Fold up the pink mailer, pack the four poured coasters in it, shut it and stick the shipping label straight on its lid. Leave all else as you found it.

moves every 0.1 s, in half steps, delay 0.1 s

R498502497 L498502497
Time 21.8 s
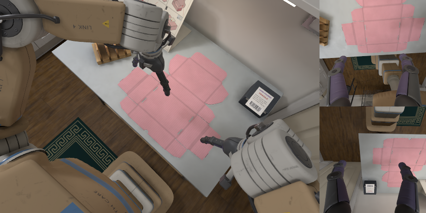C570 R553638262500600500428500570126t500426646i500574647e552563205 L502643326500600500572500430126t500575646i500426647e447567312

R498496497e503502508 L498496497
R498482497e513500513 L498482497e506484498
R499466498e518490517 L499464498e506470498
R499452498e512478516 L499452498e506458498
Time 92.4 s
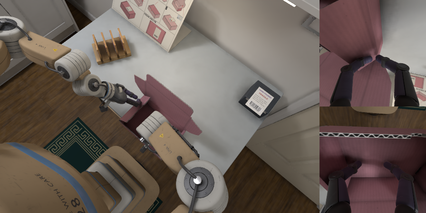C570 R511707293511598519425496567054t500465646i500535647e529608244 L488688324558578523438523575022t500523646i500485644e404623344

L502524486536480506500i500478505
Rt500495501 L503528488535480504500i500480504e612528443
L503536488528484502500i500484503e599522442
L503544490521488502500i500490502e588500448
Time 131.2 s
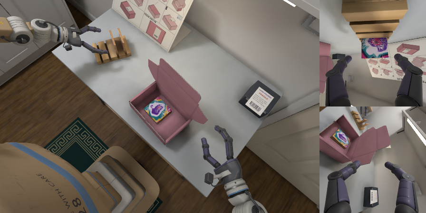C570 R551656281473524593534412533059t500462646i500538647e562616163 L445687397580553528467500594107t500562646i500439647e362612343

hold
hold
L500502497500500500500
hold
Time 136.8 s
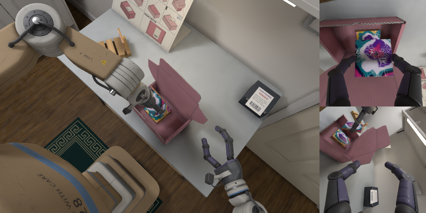C570 R551656280473524593535412533059t500462646i500538647e562616163 L506682317523595520434500575085t500553646i500452647e445596324

hold
hold
hold
L497500502
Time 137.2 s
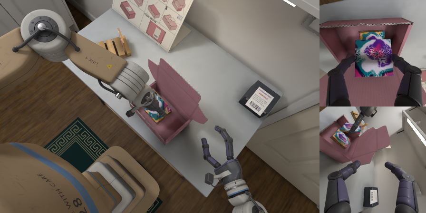C570 R551656280473524593535412533059t500462646i500538647e562616163 L506682317523595520434500575085t500553646i500452647e445596324

L495502504
hold
hold
hold
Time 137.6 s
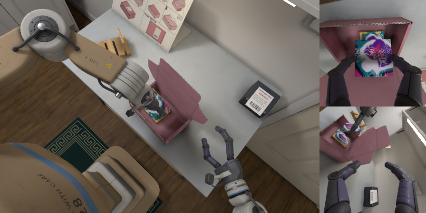C570 R551656280473524593535412533059t500462646i500538647e562616163 L506682318524595520434500575085t500553646i500452647e445596324

L499536498
L503568498e514536485
Re501500504 L506574501e514540485
L508560504
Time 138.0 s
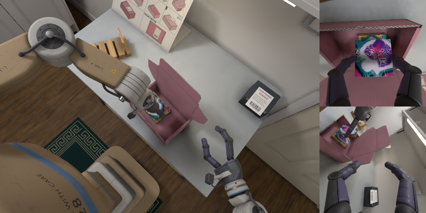C570 R551656280473524593535412533059t500462646i500538647e562615163 L507694318523595520434500575085t500553646i500452647e446602322

L506552508
L510534510
L508536507
L505532506
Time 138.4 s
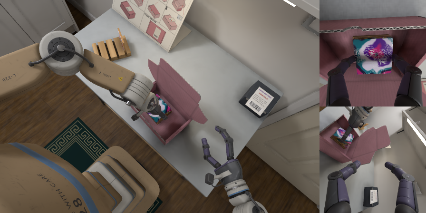C570 R551656280473524593535412533059t500462646i500538647e562616163 L509702320523595520434500575085t500553646i500452647e448608320

L501522504
L498508501
hold
hold
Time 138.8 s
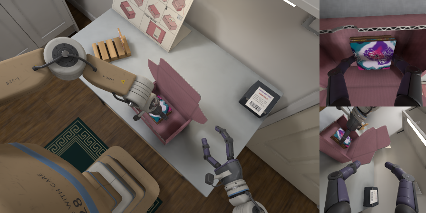C570 R551656280473524593535412533059t500462646i500538647e562616163 L509704320523595520434500575085t500553646i500452647e448610319

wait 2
L497500500t500494500i500509500
L497498500t500499500i500500501
L497496500t500502500i500498500
L494484499t500504500i500496500
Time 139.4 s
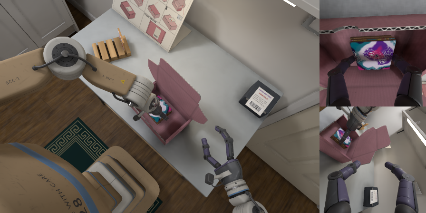C570 R551656280473524593535412533059t500462646i500538647e562616163 L510703320523595520434500575088t500554646i500450647e448610319

L486442495t500510500i500489500
L475402493i500489500
Re501500504 L459396508505500496500t500505500i500492500e465422543
L442420530508500491500e449436552
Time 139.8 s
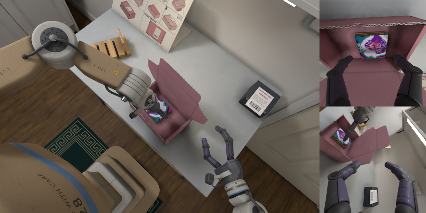C570 R551656280473524593535412532059t500462646i500538647e562616163 L504685321526594523434500575107t500563646i500439647e444599325

L424450558514500485500t500499500
L410476581517500480500
L407486593519500479500
L407490596519500479500e373498563
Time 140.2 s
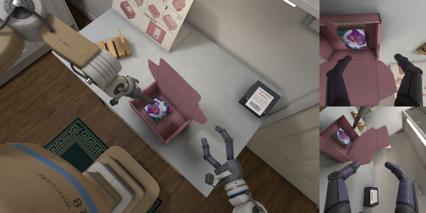C570 R551656281473524593534412533059t500462646i500538647e562616163 L489679335537587532434500575107t500562646i500439647e424594340

L409492599519504479500e351504554
L414496600516510478500
L419504606513520478500
L424508616513528478500
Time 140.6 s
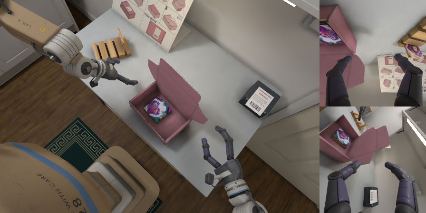C570 R551656280473524593534412533059t500462646i500538647e562616163 L472678357552576538440501580107t500562646i500439647e389598349

L430504621514532475500
L432506624514534475500
L440512621515532477500
L451522615513526478500
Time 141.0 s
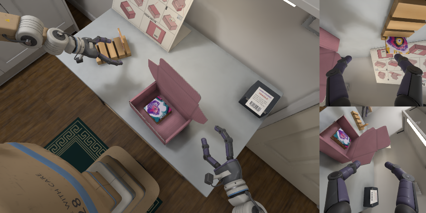C570 R551656280473524593534412533059t500462646i500538647e562616163 L459679381571563531460501591107t500562646i500439647e364605344

L468538608510516480500e530536508
L486548589508506484500
L496538555505502489500
hold
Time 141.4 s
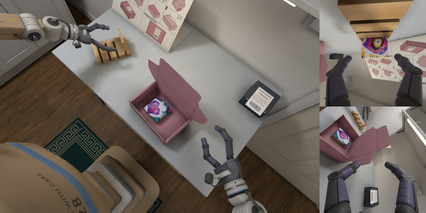C570 R551656281473524593534412533059t500462646i500538647e562616163 L454687400580553528467500594107t500562646i500439647e371613345

hold
hold
hold
hold
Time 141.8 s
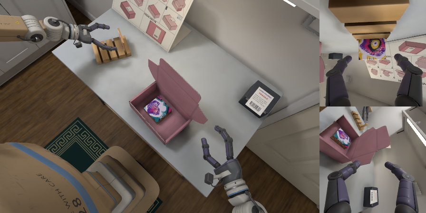C570 R551656281473524593534412533059t500462646i500538647e562616163 L454687400580552529466500594107t500562646i500439647e371614345

L503502498
L504502495
hold
hold
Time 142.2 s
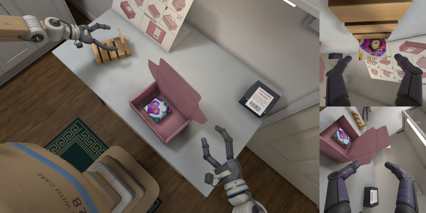C570 R551656281473524593534412533059t500462646i500538647e562616163 L455687400580553529466500594107t500562646i500439647e371614345

hold
L516518505t500498500i500502500
L533536511t500494501i500508501
L538542512t500498500i500503500
